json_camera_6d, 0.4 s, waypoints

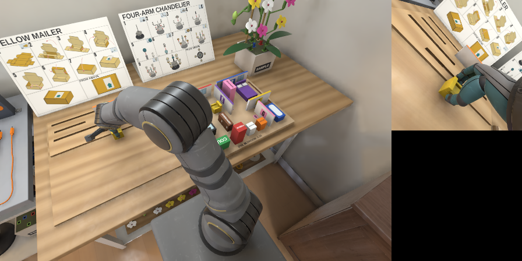R -302 3 719, 0 60 80, -49 -70 52, 30, tips 13 18 104, 18 60 105, 4 61 105. Base. Camera 613, 0 -60 -80
{"arm": {"position": [-0.302, 0.003, 0.719], "rotation": [-0.872, 0.393, -0.293, -0.490, -0.699, 0.520], "gripper": 0.030, "thumb": [0.013, 0.018, 0.104], "index": [0.018, 0.060, 0.105], "middle": [0.004, 0.061, 0.105]}, "base": [0.000, 0.000, 0.000]}

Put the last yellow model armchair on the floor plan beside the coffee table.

{"arm": {"position": [-0.291, -0.036, 0.672], "rotation": [-0.872, 0.389, -0.298, -0.490, -0.691, 0.532], "gripper": 0.013, "thumb": [0.014, 0.032, 0.101], "index": [0.018, 0.051, 0.103], "middle": [0.004, 0.055, 0.103]}, "base": [0.000, 0.000, 0.000]}
